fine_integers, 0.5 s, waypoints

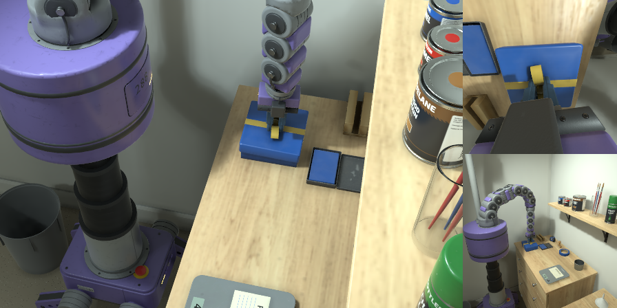R 439 141 73, -4 5 -100, -99 -16 3, 17. Camera 604 -936 1212, -16 63 -76, 97 25 0
43896,14056,7279,-23861,20233,1039,1710

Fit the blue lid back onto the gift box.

43846,14247,4879,-23902,20313,-92,0
